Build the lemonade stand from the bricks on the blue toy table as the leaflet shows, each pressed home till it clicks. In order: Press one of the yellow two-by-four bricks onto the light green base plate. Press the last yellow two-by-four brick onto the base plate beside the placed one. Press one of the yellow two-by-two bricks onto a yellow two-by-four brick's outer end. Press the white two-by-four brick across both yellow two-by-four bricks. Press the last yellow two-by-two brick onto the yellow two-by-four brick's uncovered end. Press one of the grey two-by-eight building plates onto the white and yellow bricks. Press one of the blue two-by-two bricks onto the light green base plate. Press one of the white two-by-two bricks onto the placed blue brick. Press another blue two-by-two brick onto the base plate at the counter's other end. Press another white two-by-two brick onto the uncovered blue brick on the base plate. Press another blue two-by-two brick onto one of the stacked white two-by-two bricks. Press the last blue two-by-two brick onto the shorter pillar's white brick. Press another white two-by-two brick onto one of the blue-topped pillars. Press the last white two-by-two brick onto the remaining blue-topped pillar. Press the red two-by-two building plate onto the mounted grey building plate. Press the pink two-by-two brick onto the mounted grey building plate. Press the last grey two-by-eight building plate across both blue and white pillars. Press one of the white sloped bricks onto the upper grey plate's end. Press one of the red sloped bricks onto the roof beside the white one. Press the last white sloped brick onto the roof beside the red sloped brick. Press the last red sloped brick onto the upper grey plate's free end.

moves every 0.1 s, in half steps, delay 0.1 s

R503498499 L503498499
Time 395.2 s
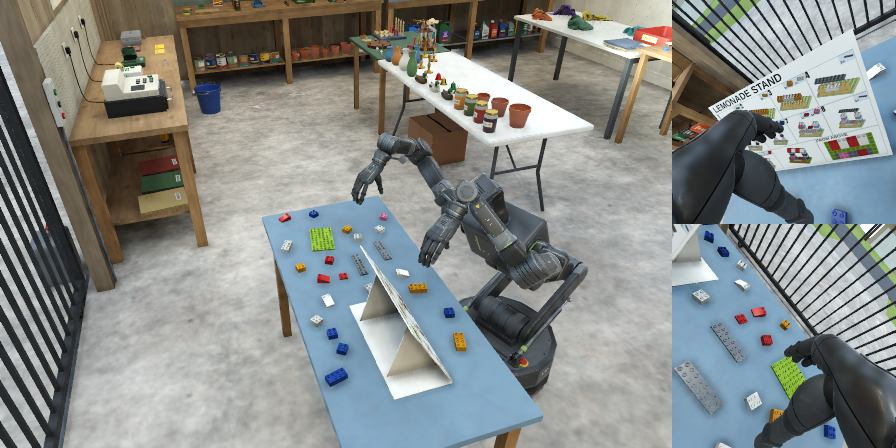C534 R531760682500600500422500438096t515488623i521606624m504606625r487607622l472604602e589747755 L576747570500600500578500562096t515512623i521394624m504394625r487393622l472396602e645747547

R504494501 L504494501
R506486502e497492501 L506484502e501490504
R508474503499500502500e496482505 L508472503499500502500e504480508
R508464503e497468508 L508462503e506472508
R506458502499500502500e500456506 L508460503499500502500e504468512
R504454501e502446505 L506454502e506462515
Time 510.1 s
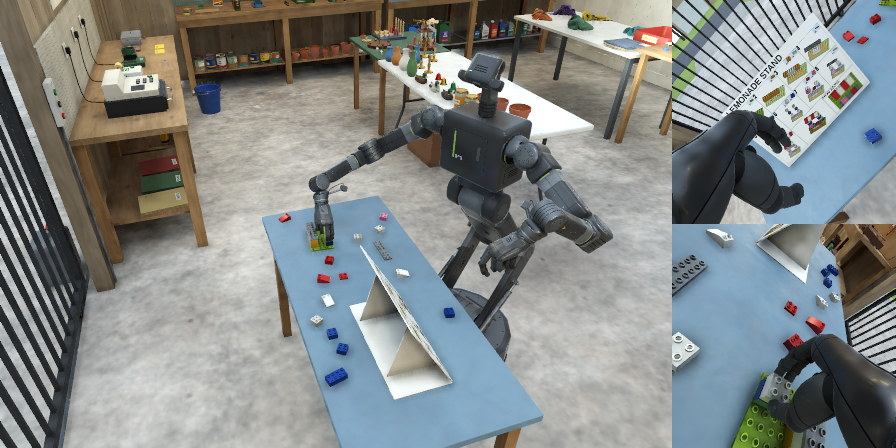C534 R487803676501600499517499402025t515525624i524565626m506566625r490543556l478542551e535743751 L616738535500600500600500505047t515485624i524422625m507423625r490460566l479461559e696729568

R502524504
R502520504
R502520504
hold
hold
R500510503t502518495i499490497m499492497 L486522515
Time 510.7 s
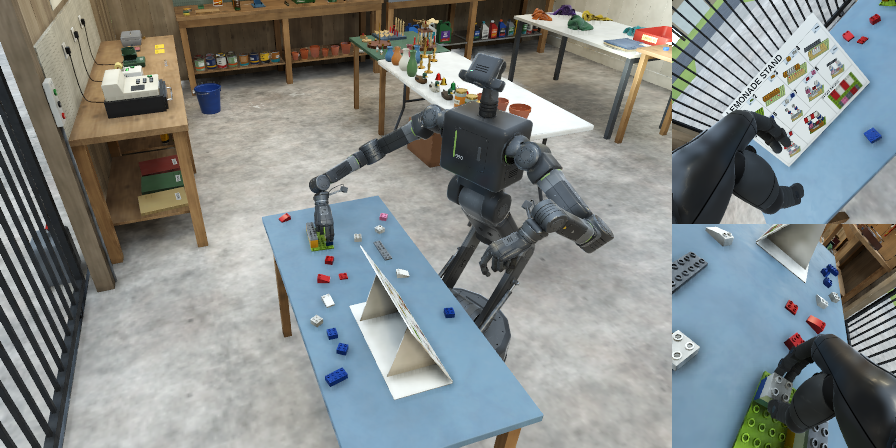C534 R487804676500600498517498402025t515525624i524565626m506566625r490543556l478542551e536744750 L617738535500600500600500505047t515485624i524422625m507423625r490460566l479461559e696729568

R500500500t500501500i500500501m500499500 L477550530
R500498500t500499500i500501500m500501500 L469580547
R499498502498500499500t500499500i500502500m500502500 L464594556500498500500
R500490503t500499500m500502500 L462604562
R500478503t500498500i500502500m500503500 L463604560
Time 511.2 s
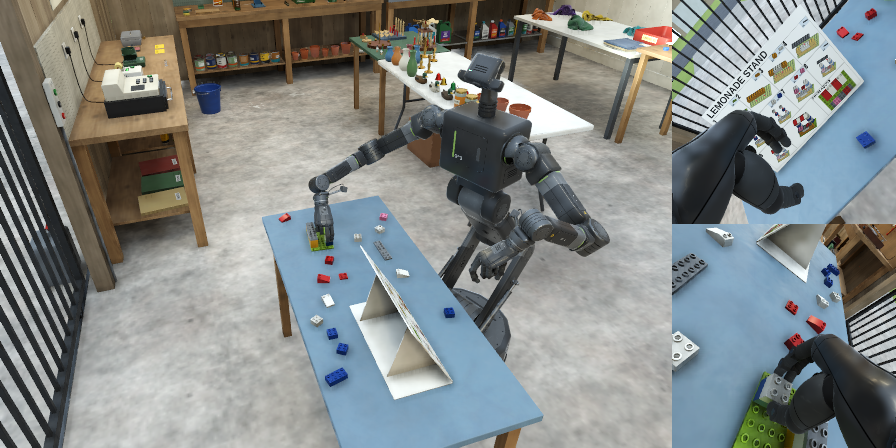C534 R487804676501600499517499402030t515523624i524567626m506568625r490543556l478542551e535744751 L611752543501600500600499505047t515485624i524422625m507423625r490460566l479461559e697737573

R501452506500506500500t500494500i500509499m500508500r500498503l500499503 L463606560
R500428513502516501500t500493500i500510499m500509500r500499503 L463606560500498500500
R501402531502530501500m500506500r500498506l501498506 L462606562e486560550
R503386545502540501500t500498500r500500504l500499503 L463606560
R501376554500544500500r500500503l500500503 L467606555499498502500
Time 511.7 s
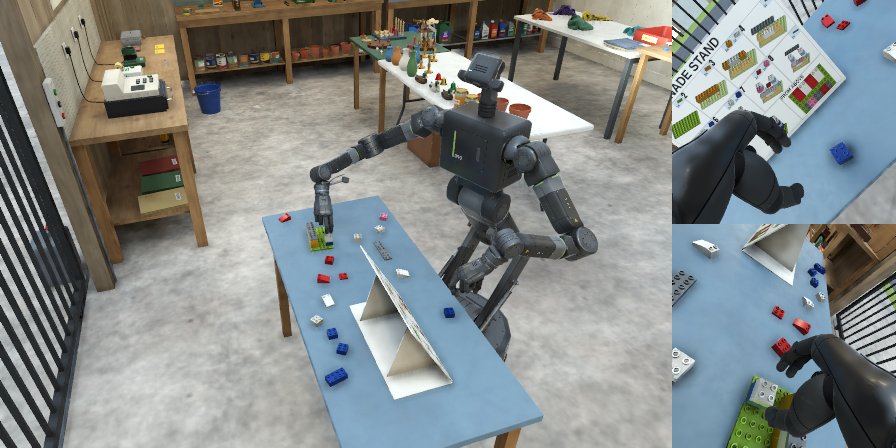C534 R487791679500600499507499400047t514516624i524577625m506577625r490542560l478540555e535738759 L601779559501600500600499507047t515485624i524422625m506423625r490460566l479461559e695751583

R504374554500544500500r500500502l500500502 L471604551
R502376552501536498500r500500502 L480586535
R502376552501528498500l501500501 L488566519
R502376552501516498500r500499501l501500501 L495538506
R502382550r500499501
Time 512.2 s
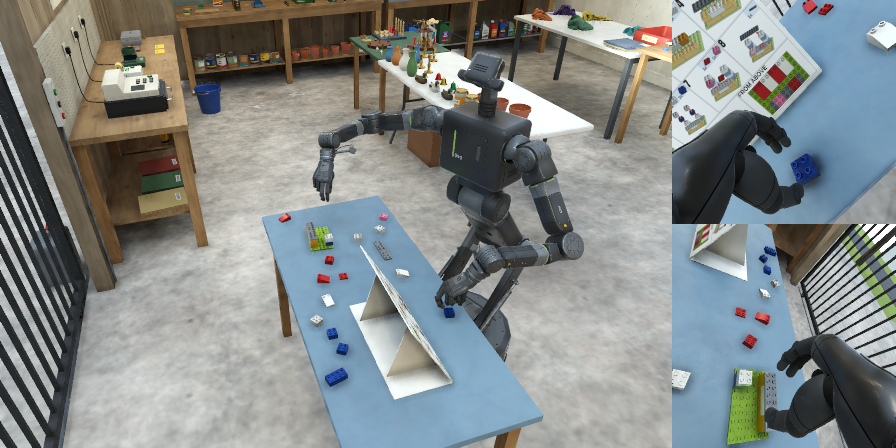C534 R488759693500600499473499404048t514515624i524578625m506578625r490542564l478540558e538717778 L595803569500600500600500508047t515485624i524422625m507423625r490460566l479461559e692761594

R501400541
R502426530r500499501l500499501
R501460516
hold
hold
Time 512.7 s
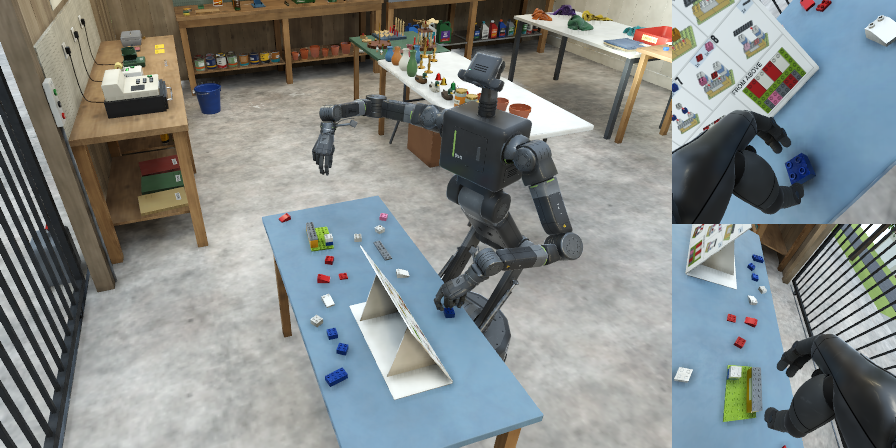C534 R488738703500600500471500404048t514515624i524578625m506578625r490540566l479539560e541704784 L595804570500600500600500508047t515485624i524422625m507423625r490460566l479461559e692762594

hold
R500498500
hold
hold
hold
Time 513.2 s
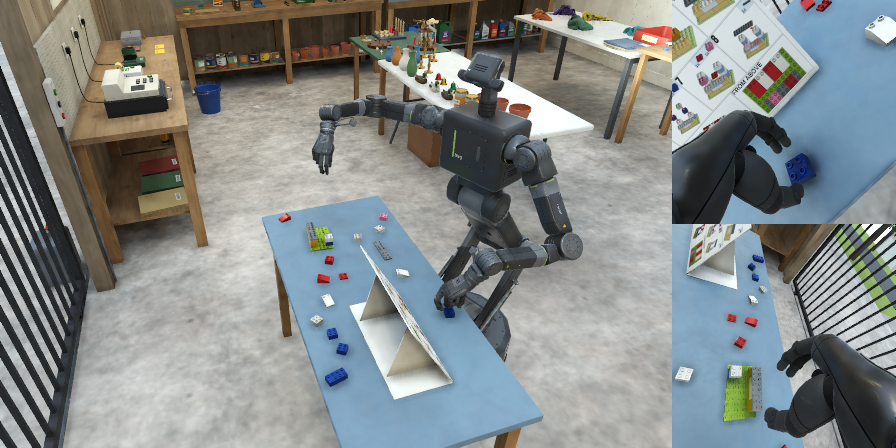C534 R488738703500600500471500404048t514515624i524578625m506578625r490540566l478539560e541704784 L595804570500600500600500508047t515485624i524422625m507423625r490460566l479461559e692762594

hold
R501500496
L502500497
hold
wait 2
L500514500500502500500t500495500i500504500m500505500
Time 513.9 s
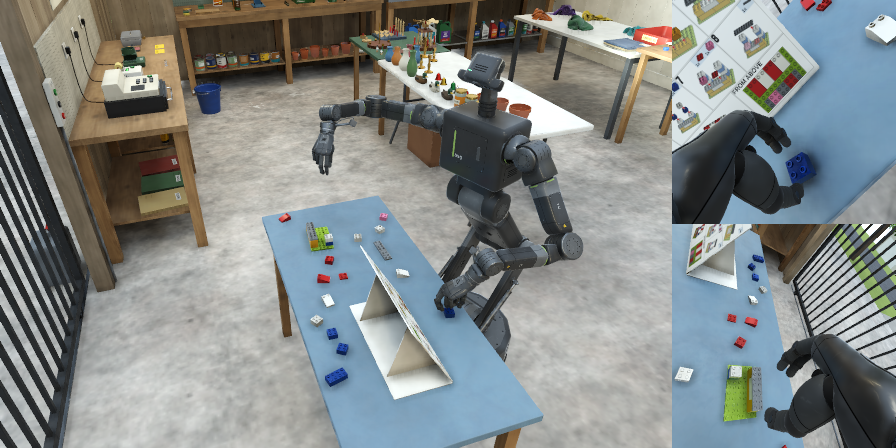C534 R488738702500600500471500404048t514515624i524578625m506578625r490540566l478539560e541704784 L595804569500600500600500508047t515485624i524422625m507423625r490460566l479461559e692762594

L499528502
L499532502502502501500t500495500i500504500m500505500
L500526497t500496500i500504500m500505500
L500514497t500497500i500504500m500504500
Lt500497500i500504500m500505500
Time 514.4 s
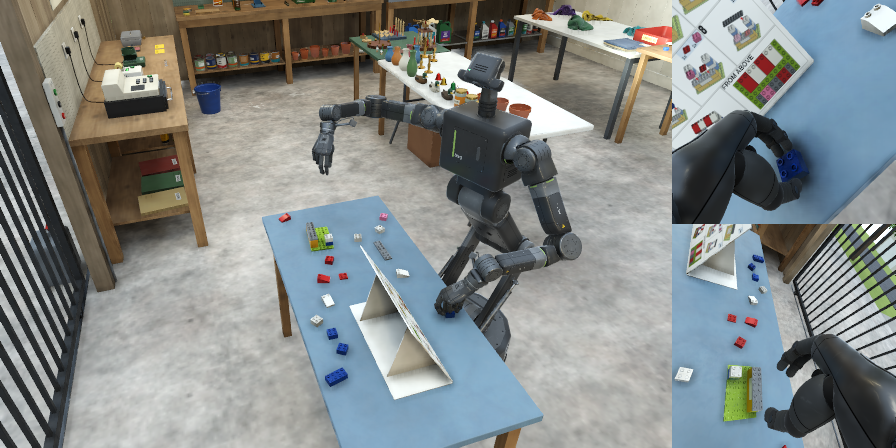C534 R488738702500600500471500404048t514515624i524578625m506578625r490540566l478539560e541704784 L595810570500600500600500506034t515478624i524428625m506430625r490460566l479461559e692763596

Lt500496500i500504500m500504500
Li500504500m500505500
Lt500501500i500504500m500499500
Lt500494499i500501500m500503499
Lt501480495i499506498m499509497r500499498l500499499
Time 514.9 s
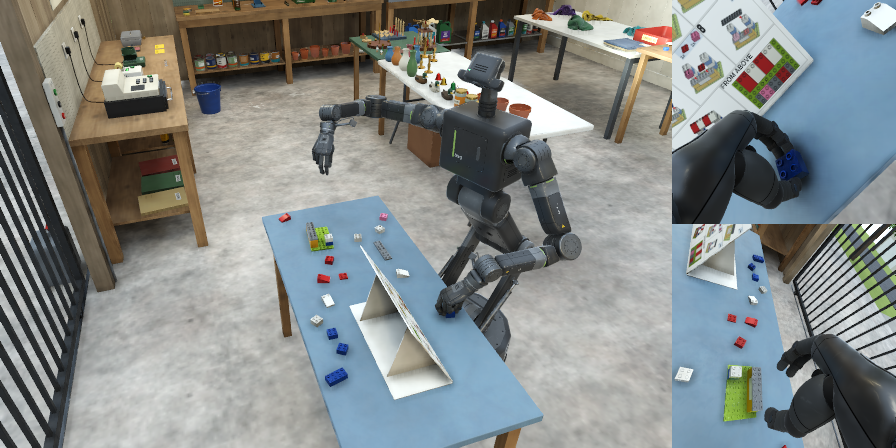C534 R488738702500600500471500404048t514515624i524578625m506578625r490540566l478539560e541704784 L595811570500600500600500506030t515478625i524433625m507433625r490460566l479461559e691763596

Lt503468489i498512496m499514494r500500497l500500497
Lt503467488i498515495m499516493r500500497l501500497
Li498517495m499517493r500500497l501499497
Lt503468488r500500497l501499498
L501484498m500517493r500500497l500500498
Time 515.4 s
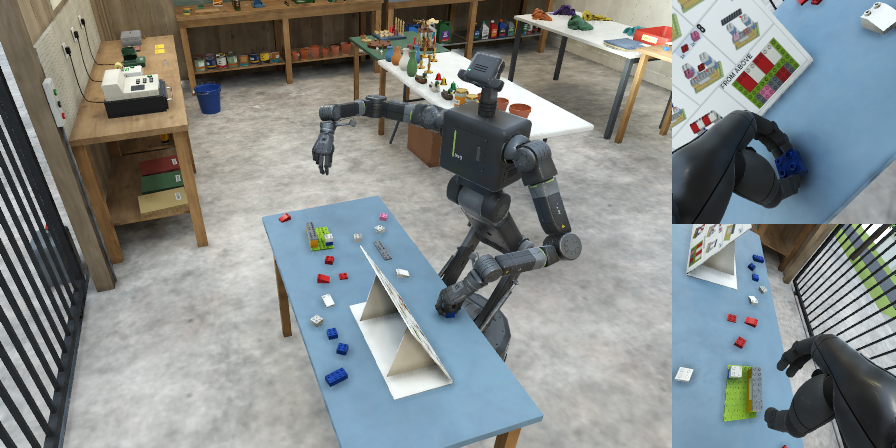C534 R488738702500600500471500404048t514515624i524578625m506578625r490540566l478539560e541704784 L595811570500600500600500506026t516474624i523433625m505434625r490460562l479460555e691763596

L501460498r500500497l500500498
L500430497
L498408499r499499498l500499498e497486475
Re502494501 L500408500e495484474
L500424500501500498500e493486477
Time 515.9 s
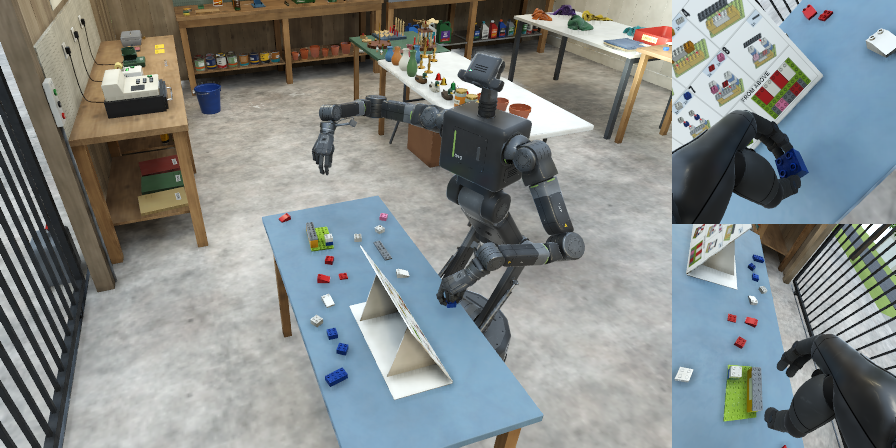C534 R488738702500600500471500404048t514515624i524578625m506578625r490540566l478539560e541704784 L595796570500600500600501506026t515474624i523434625m507434625r490459558l479460552e692760592

L501450498i498515495r500499498l500499499
L501476498
hold
Lr500498499
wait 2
B498498501
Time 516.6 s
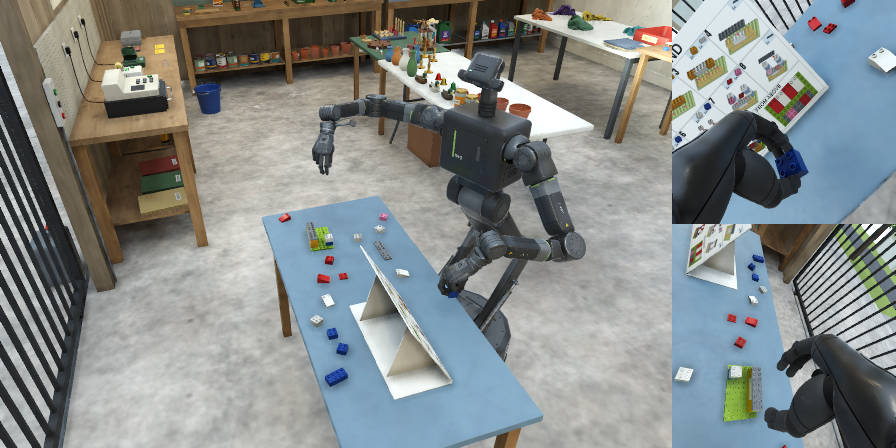C534 R488738702500600500471500404048t514515624i524578625m506578625r490540566l478539560e541703784 L595787570500600500600500506026t516474624i523434625m507434625r490457556l478459551e691758589

B495494502
L500500500 B491490504
B487485506
B483481508
B479477509
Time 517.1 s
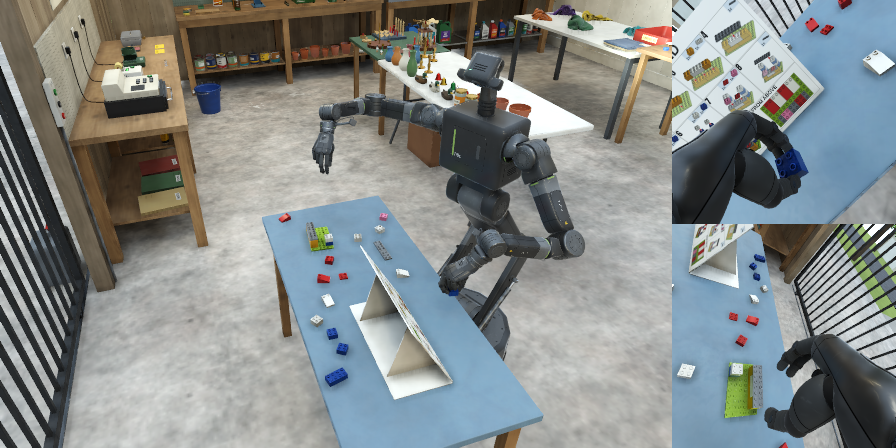C534 R488738705500600500472500404048t514515624i524578625m506578625r490540566l478539560e540704788 L596788574500600501600500507026t516474624i523434625m507434625r490457556l478459551e692758594

B476473511
B472469513
B469465514
R500498503 B467462515
B464458516
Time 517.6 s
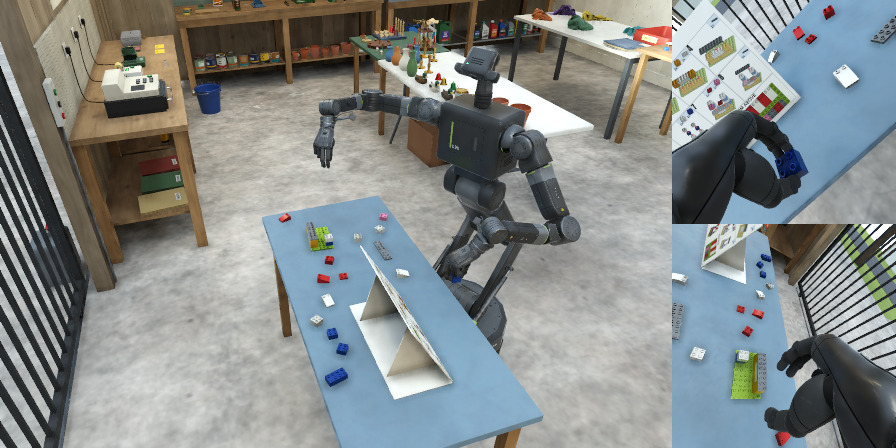C534 R488738719500600500476500403048t514515624i524578625m506578625r490540566l478539560e537704804 L602788592500600501599500512026t516474624i523434625m507434625r490457556l478459551e697758617

B461455518
B459453518
B456450520
B454448521
B453446521
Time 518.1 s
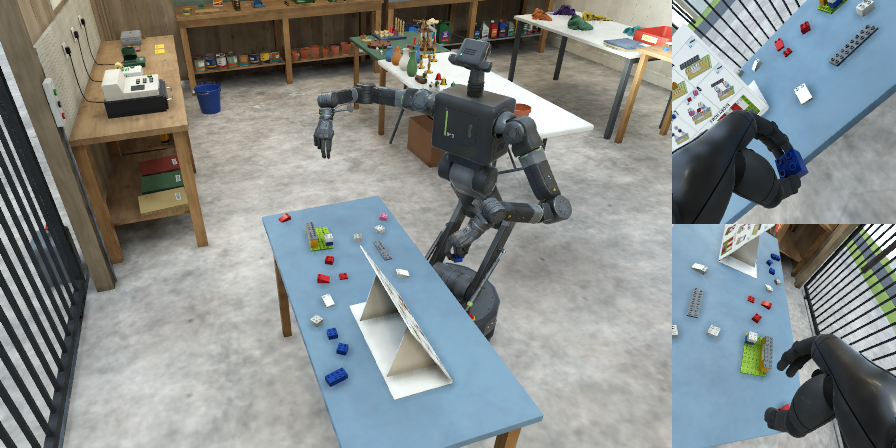C534 R488738741500600500482500402048t514515624i524578625m506578625r490540566l478539560e531704829 L609788622500600501598500518026t516474624i523434625m507434625r490457556l478459551e703758652

B453445521
B451443522
B450443523
B449442524
B450442523
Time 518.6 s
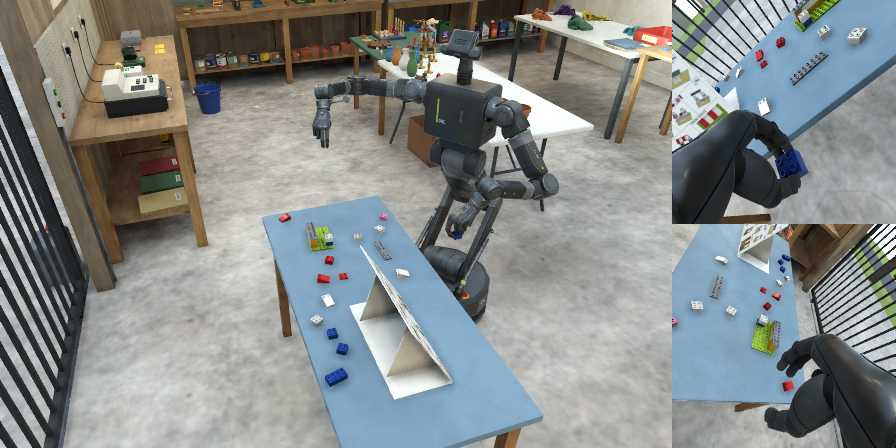C534 R485738768500600500490500400048t514515624i524578625m506578625r490540566l478539560e521704858 L616788659500600500597500526026t516474624i523434625m507434625r490457556l478459551e706758696

B449441523
B450442523
B451443523
Lt502467487 B452444522
B452445521
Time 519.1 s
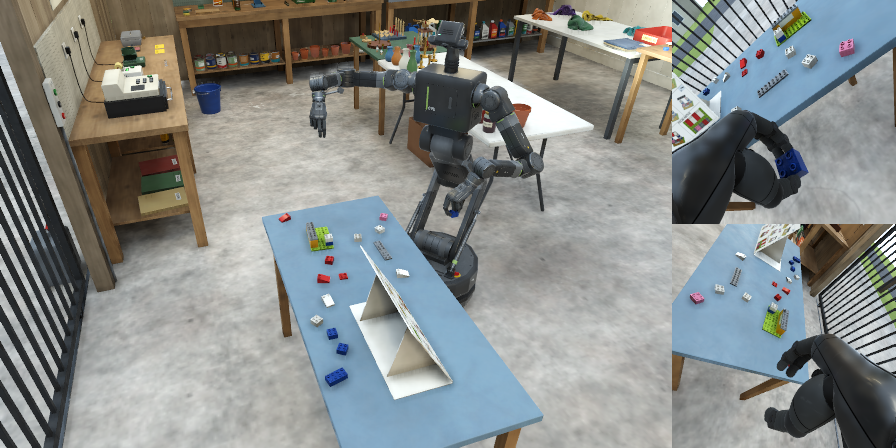C534 R480738795500600500499500400048t514515624i524578625m506578625r490540566l478539560e508704888 L619787697500600500594500534026t516474624i523434625m507434625r490457556l478459551e706758742

B454448521
B456449520
B458452519
B461455517
B464458517
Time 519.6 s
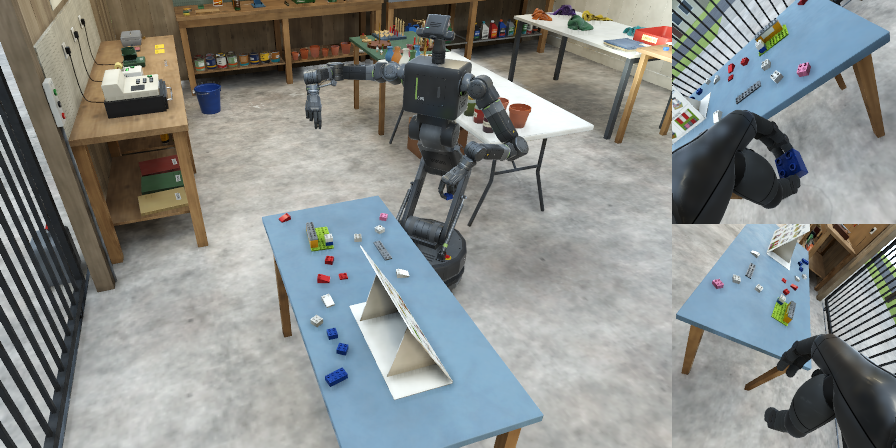C534 R473738820500600500506500400048t514515624i524578625m506578625r490540566l478539560e494704914 L620787733500600500591500541026t515474624i523434625m507434625r490457556l478459551e703758784

B466461516
B468465514
B472469512
B476472511
B479476510
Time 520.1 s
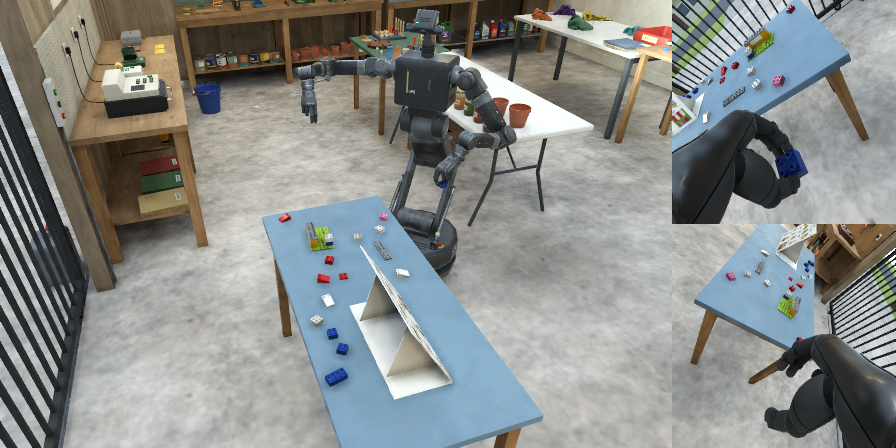C534 R467738837500600500512500401048t514515624i524578625m506578625r490540566l478539560e483704933 L618787758500600500589500546026t515474624i523434625m507434625r490457556l478459551e699758814

B483480508
B486485506
B490489505
B494493503
hold
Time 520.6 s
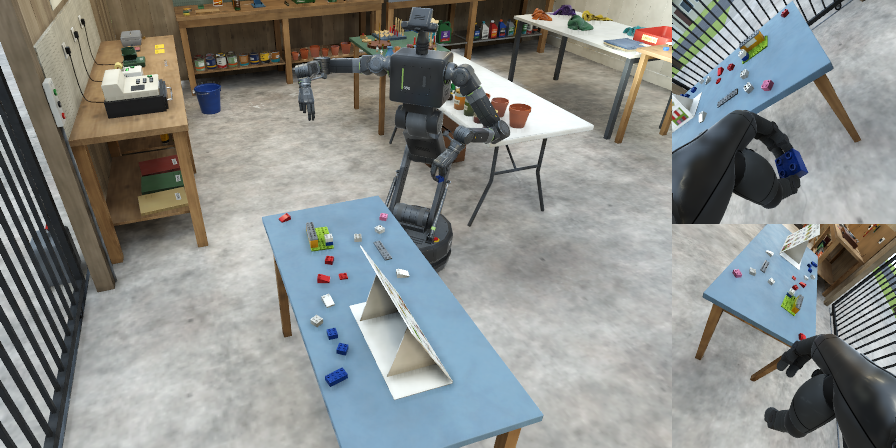C534 R464738845500600500514500401048t514515624i524578625m506578625r490540566l478539560e477704941 L617787770500600500588500548026t515474624i523434625m507434625r490457556l478459551e696758828

B501497501
B503494504
B505488507
B508483509
B510478511
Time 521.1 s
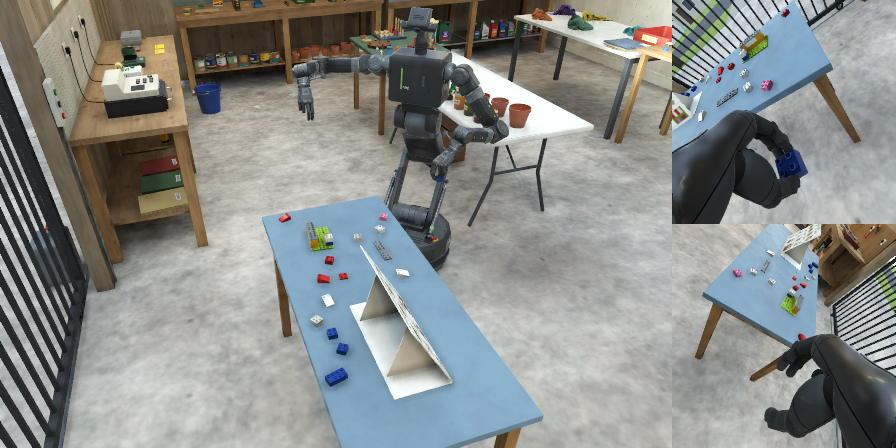C534 R462737844500600500516500401048t514515624i524578625m506578625r490540566l478539560e474704941 L616788771500600500587500549026t515474624i523434625m507434625r490457556l478459551e694758830

B513474514
B515469517
B517466519
B518461521
B520458523
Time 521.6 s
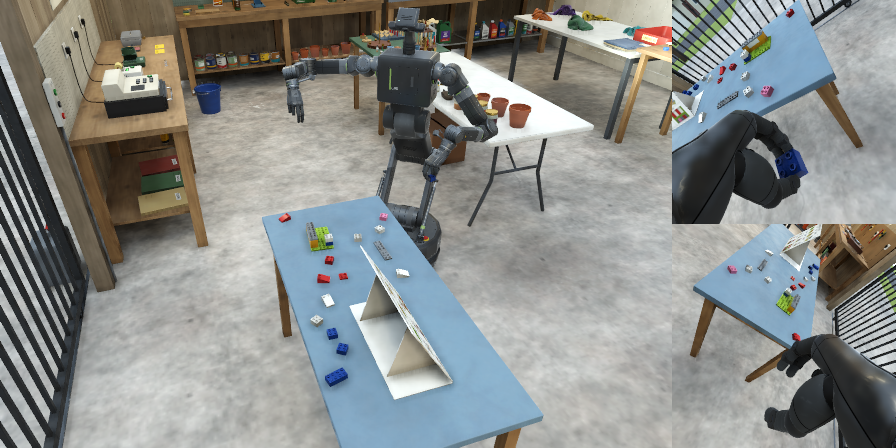C534 R449737836500600500521500402048t514515624i524578625m506578625r490540566l478539560e455704934 L606788772500600500584500554026t515474624i523434625m507434625r490457556l478459551e681758835

B523453526
B525451528
B526447529
B527444531
B529441532
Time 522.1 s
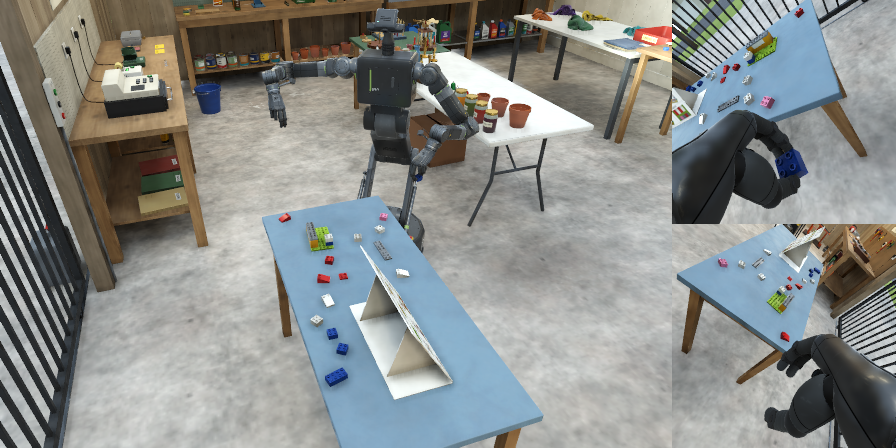C534 R427738822500600500530500405048t514515624i524578625m506578625r490540566l478539560e424704919 L590788773500600500579500562026t515474624i523434625m507434625r490457556l478459551e659758843

B531439534
B532437535
B532435536
B533434537
B534433537
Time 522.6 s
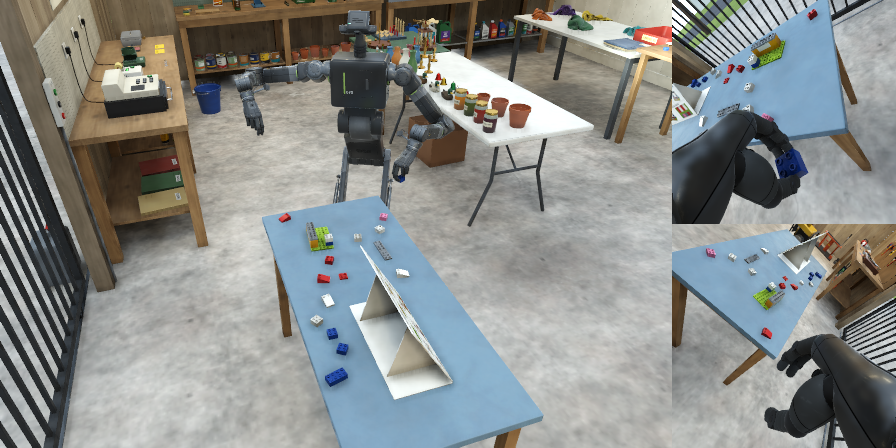C534 R401738799500600500542500409048t514515624i524578625m506578625r490540566l478539560e386704896 L569788771500600500571500571026t515474624i523434625m507434625r490457556l478459551e628758849

B535431538
B534431538
B535431539
B534432538
B534432538
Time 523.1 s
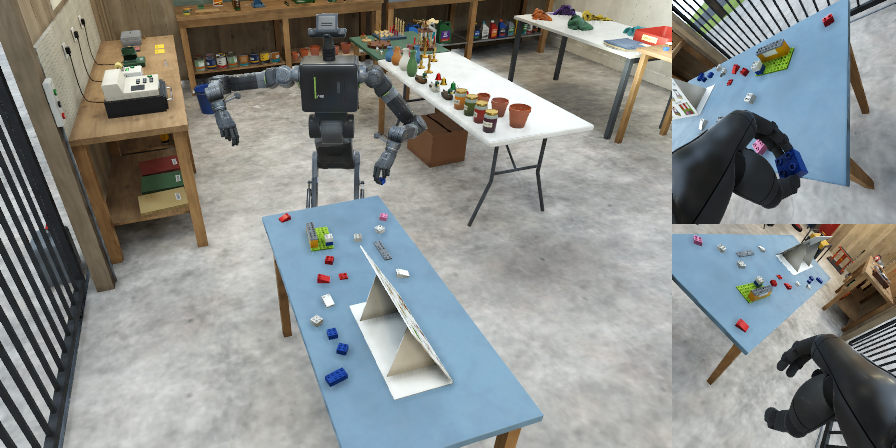C534 R375738771500600500554500416048t514515624i524578625m506578625r490540566l478539560e348704864 L545787766500600500560500580026t515474624i523434625m507434625r490457556l478459551e594758851

B534433537
B534433537
B533435536
B531437535
B530439533
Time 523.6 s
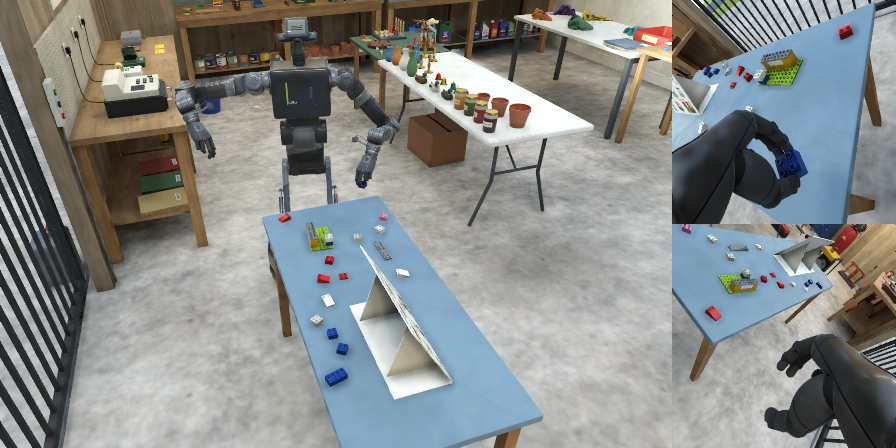C534 R354738740500600500565500424048t514515624i524578625m506578625r490540566l478539560e315704828 L524787758500600500549500587026t515474624i523434625m507434625r490457556l478459551e560758849

B529441532
B528444531
Lt503468488i499516495 B526447530
B525450528
B523454526
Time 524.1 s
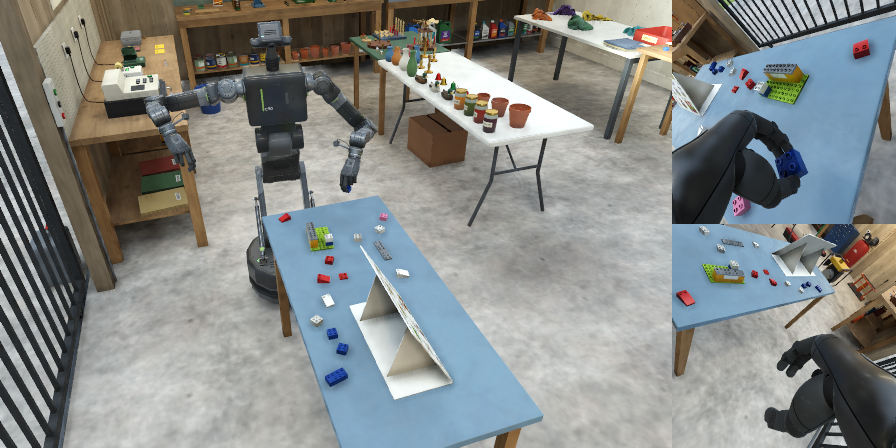C534 R340738711500600500573500432048t514515624i524578625m506578625r490540566l478539560e290704794 L506788749500600500538500592026t515474624i523434625m507434625r490457556l478459551e531758844

B521457523
B519461521
B517465519
B514470517
B512473515
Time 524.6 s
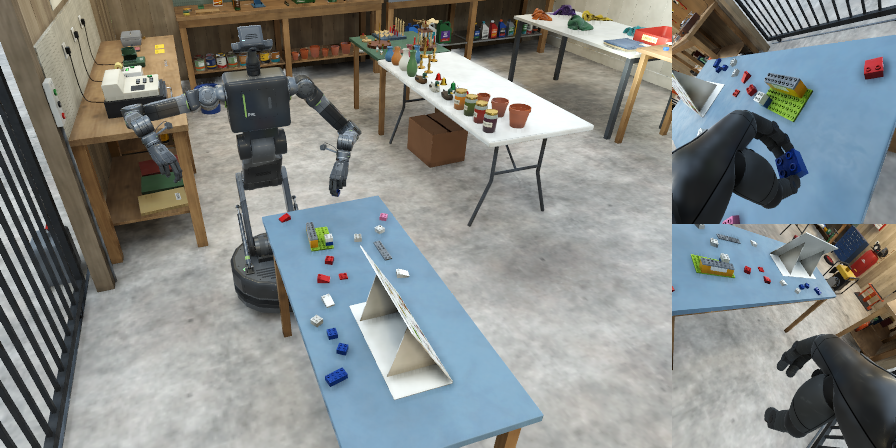C534 R332738689500600500579500438048t514515624i524578625m506578625r490540566l478539560e275704768 L494788740500600500530500595026t515474624i524434625m507434625r490457556l478459551e511758837

B510478512
B508483509
B506488506
Lt504468488i498515495m498517493 B504492504
hold
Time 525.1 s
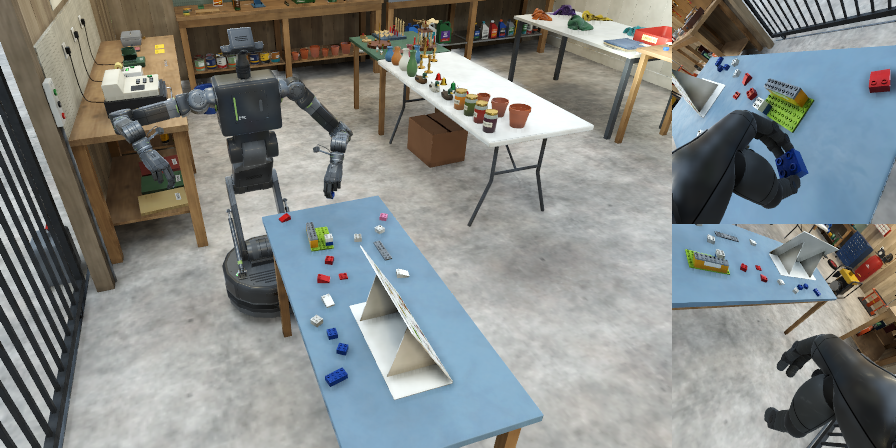C534 R328738678500600500581500441048t514515624i524578625m506578625r490540566l478539560e268704755 L488788736500600500526500596026t515474624i524434625m507434625r490457556l478459551e502758834

hold
hold
hold
hold
L500500494500498500500
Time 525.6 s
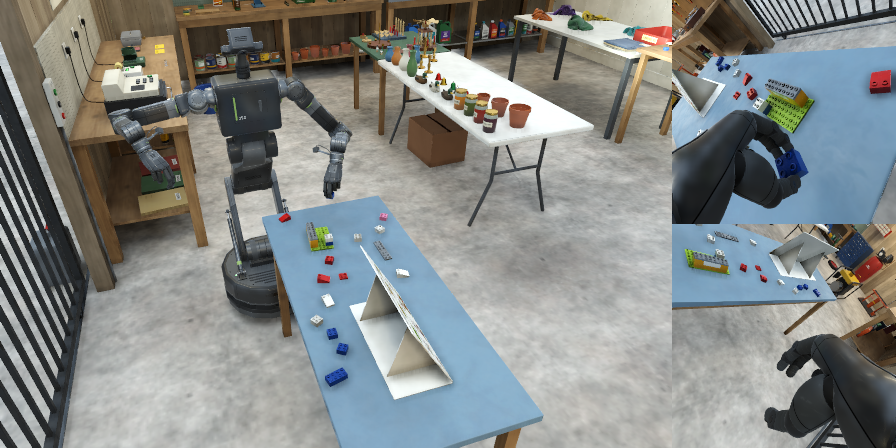C534 R328738678500600500581500442048t514515624i524578625m506578625r490540566l478539560e268704754 L488788736500600500526500597026t515474624i524434625m505434625r490457556l478459551e501758833

L496510469500490500500
L492520438500480500500
L486530404500470500500
L483538384500462500500
L479546376498458499500
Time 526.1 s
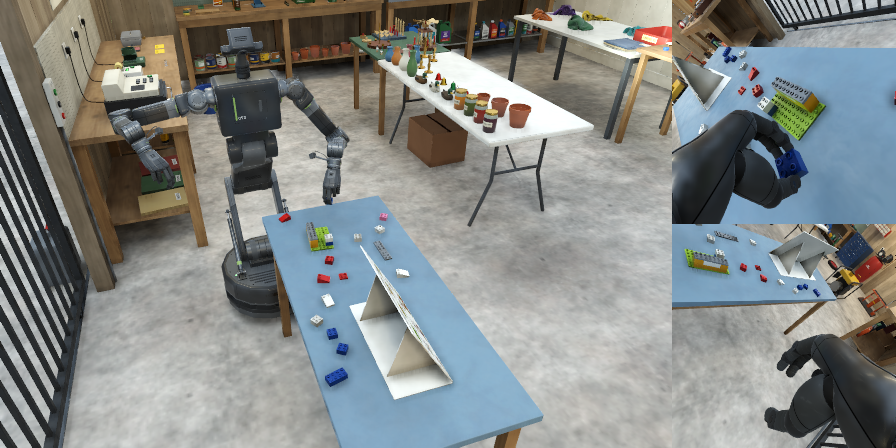C534 R328738678500600500581500442048t514515624i524578625m506578625r490540566l478539560e268704754 L487791725500600501514499599026t516474624i524434625m505434625r490457556l478459551e496762823

L481552383498458499500
L486552413498468499500
L491550446498478499500
L499532478
L502512494
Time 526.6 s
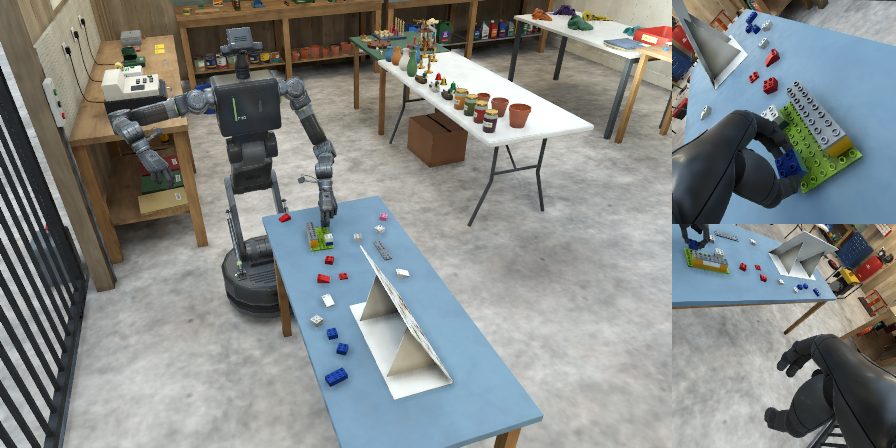C534 R328738677500600500581500442048t514515624i524578625m506578625r490540566l478539560e268704754 L482804701499600501485499599026t516474624i524434625m505434625r490457556l478459551e481767802

L502500501498498499500
hold
hold
hold
L503502503498502499500
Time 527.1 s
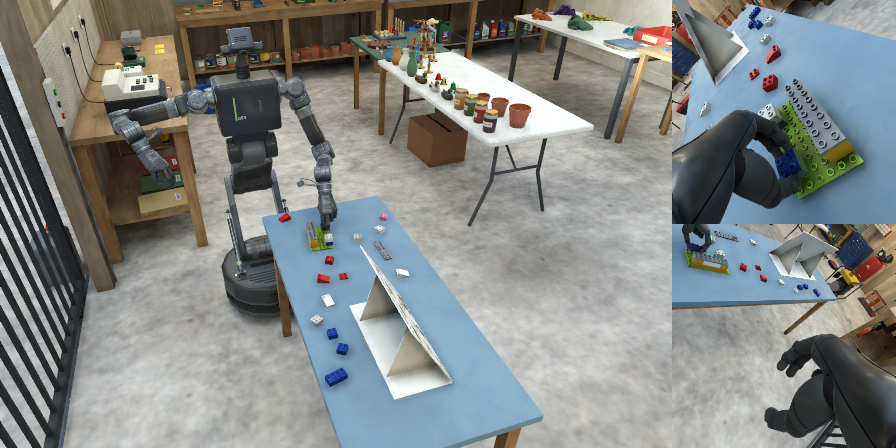C534 R328738677500600500581500442048t514515624i524578625m506578625r490540566l478539560e268704754 L482806700499600500482500598026t516474624i524434625m505434625r490457556l478459551e480768801

L503508503496502499500
L503510503
L501508503
L502506501
L502508501
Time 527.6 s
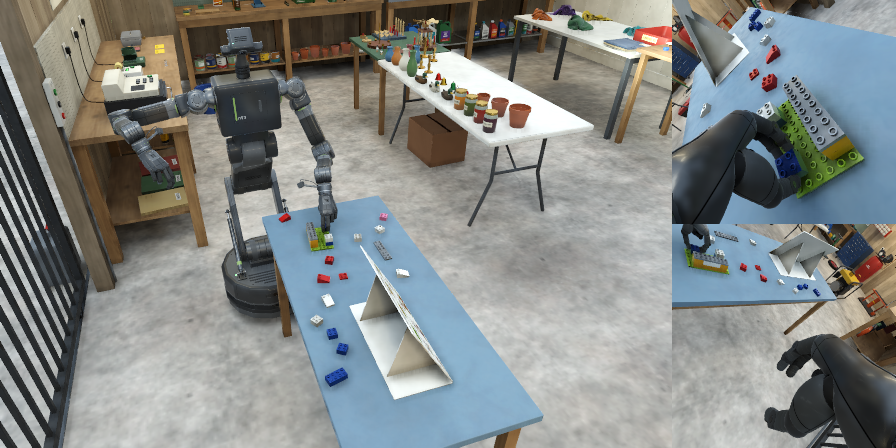C534 R328738677500600500581500442048t514515624i524578625m506578625r490540566l478539560e268704754 L482807700500600498483502599026t516474624i524434625m505434625r490457556l478459551e480768802

hold
hold
L501500504501500498500
L499496504
hold
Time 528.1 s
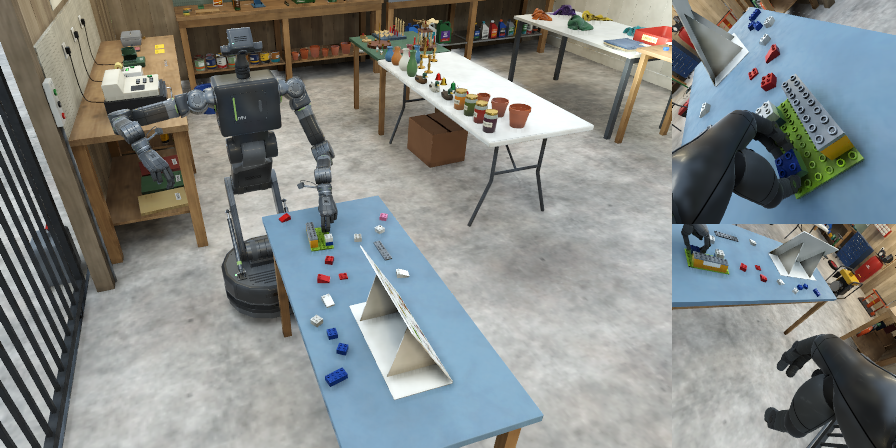C534 R328738677500600500581500442048t514515624i524578625m506578625r490540566l478539560e268704754 L482808700500600498483502599026t516474624i524434625m505434625r490457556l478459551e480768803

L502498501t502468487i497516494m500516493
L502502501
L502504501
hold
hold
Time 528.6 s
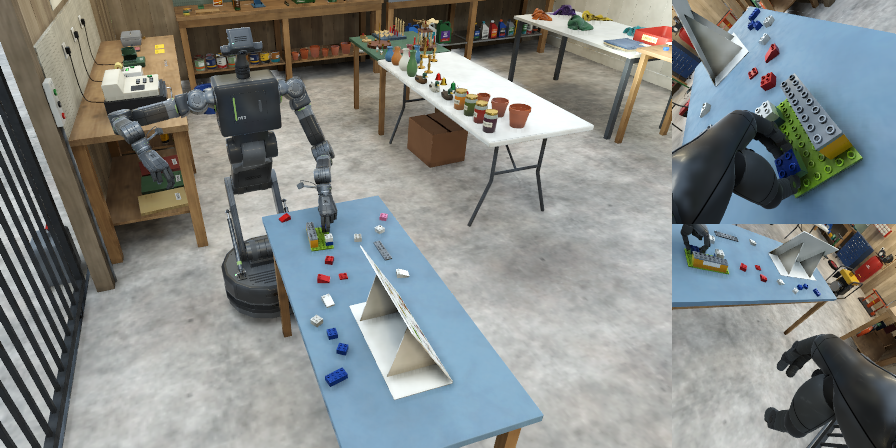C534 R328738677500600500581500442048t514515624i524578625m506578625r490540566l478539560e268704754 L482808700501600498483502599026t515474624i523434625m505434625r490457556l478459551e480768803

L501508503502500501500
L501514504
L501520504504500501500
L500526506
hold
L502520507
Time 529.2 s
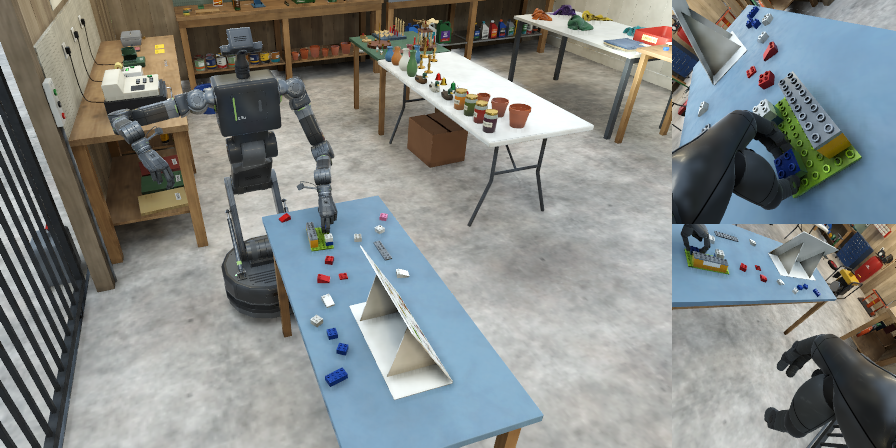C534 R328738678500600500581500442048t514515624i524578625m506578625r490540566l478539560e268704754 L482809700501600499483501599026t515475624i523434624m505434625r490457556l478459551e479768802

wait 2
L501510504t501483496i500508498m500508498
L501502503500500500500t499500500i500501500m500501500
L501500503t500501500i500499500m500499500
L501498503t500501500i500499500
L501490503t500501500i500498500m500498500
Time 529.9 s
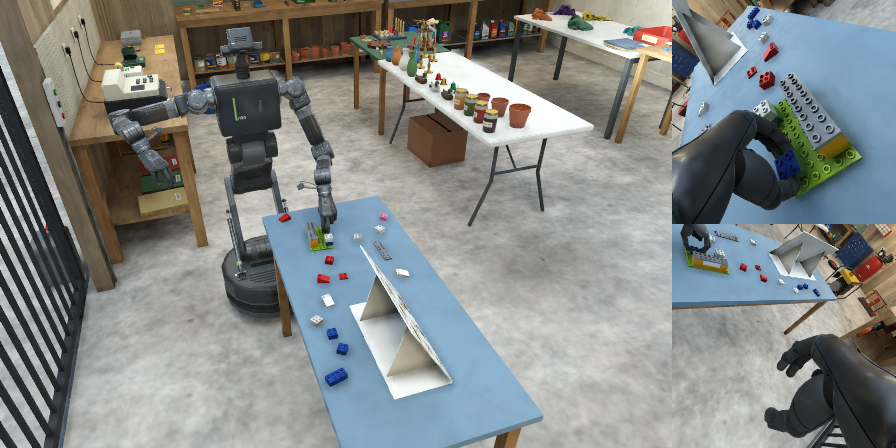C534 R328738677500600500581500442048t514515624i524578625m506578625r490540566l478539560e268704754 L482809700501600499483501599029t514477624i523432625m505433625r490457556l478459551e479769803

L504478501t500502500i500498500m500498500
L519462500t500508500i500491500m500491500r500502504l500500502
L540450499i500491500l500501503
L583452499t500505500i500495500m501494500r500502507l501502506
L619460499500498500500
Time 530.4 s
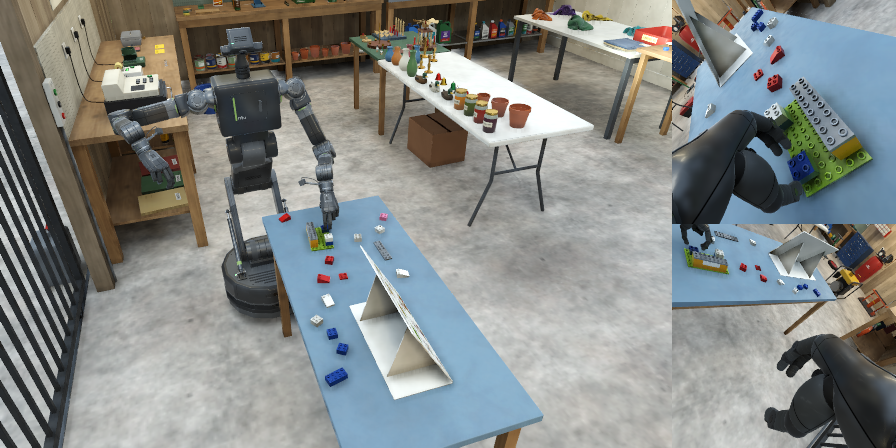C534 R328738677500600500581500442048t514515624i524578625m506578625r490540566l478539560e268704754 L486803700501600499483501599044t515483624i523424625m505425625r490459559l478459553e482767802

L639468502500490500500i501500500r500500503l500500503
L642468500500480500500r500500502l500500502
L642470500500466500500r500500502l500500502
L638476499500456500500
L633502500502452501500r500500501
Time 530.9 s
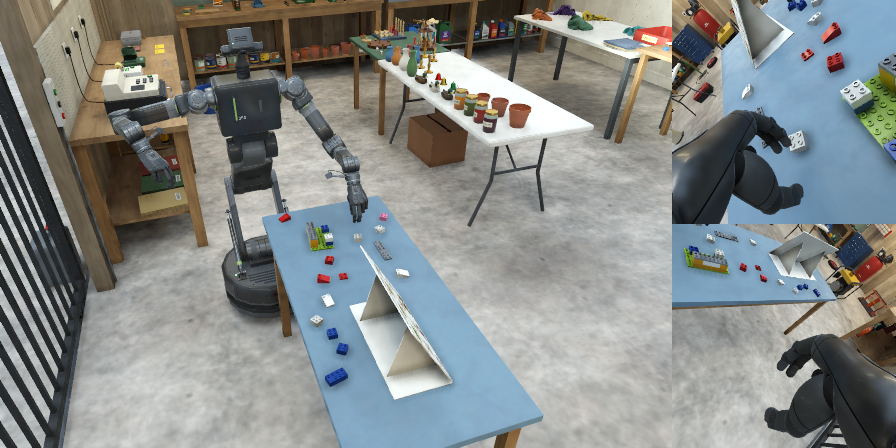C534 R328738677500600500581500442048t514515624i524578625m506578625r490540566l478539560e268704754 L518794700501600499470501596048t514485624i524423625m506423625r490459565l479461559e494758799

L621530499502452501500
L580556500500462500500
L540562501498474499500
L510542501499488497500
L499518502
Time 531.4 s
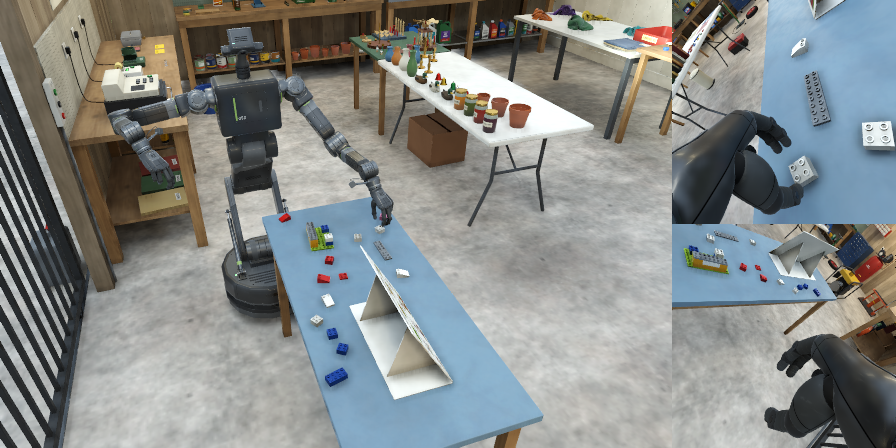C534 R328738677500600500581500442048t514515624i524578625m506578625r490540566l478539560e268704754 L543802700499600500440499580048t514485624i524423625m506423625r490459566l479460559e496752790

L497502501
L499500502500500500500
hold
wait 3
L499498504
hold
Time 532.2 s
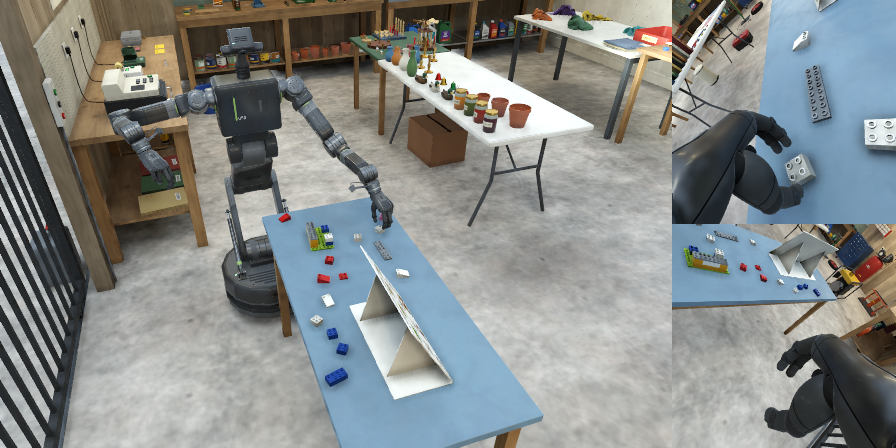C534 R328738677500600500581500442048t514515624i524578625m506578625r490540566l478539560e268704754 L543805700500600500438500579048t514485624i524423625m506423625r490459566l479460559e495753790

hold
hold
L502514501t501497500i500502500m500503500
L504528501t501495500i500504500m500505500
L502532501m500505500
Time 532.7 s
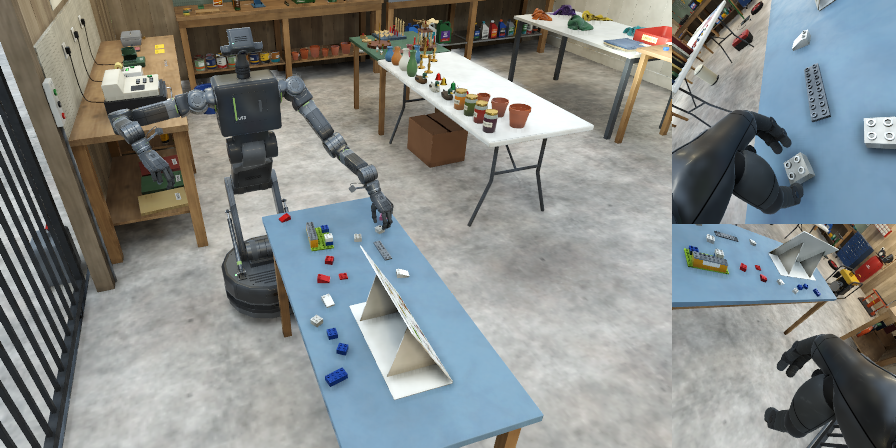C534 R328738677500600500581500442048t514515624i524578625m506578625r490540566l478539560e268704754 L543806700500600500438500579045t515483624i524424625m506424625r490459566l479460559e495753790

L502522501t500496500i500504500m500505500
L500512500t500497500i500504500m500505500
Lt500497500i500504500m500505500
Lt500497500i500504500m500505500
Lt500496500i500503500m500505500
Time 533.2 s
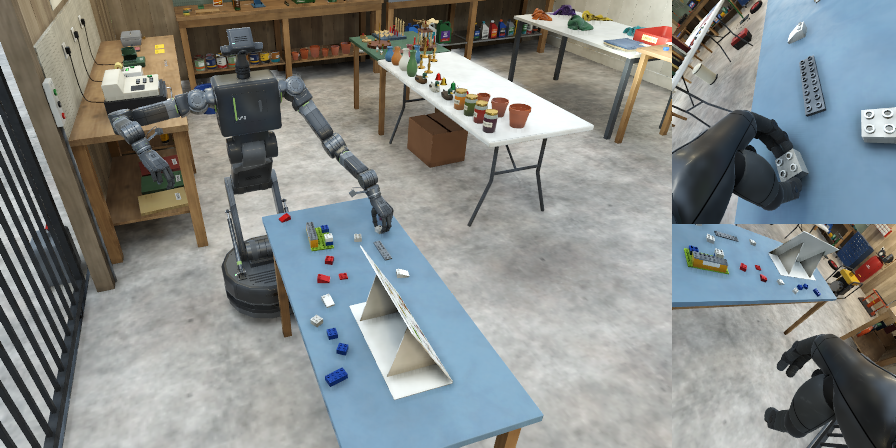C534 R328738677500600500581500442048t514515624i524578625m506578625r490540566l478539560e268704754 L543811700500600500438500579032t515478624i524430625m506432625r490459566l479460559e494753789

Lt500501500i500504500m500500499
Lm500500499
Li500504501
Lt500491499i499501500m500504499
Lt502478495i499506498m499510497r500500498l500500498
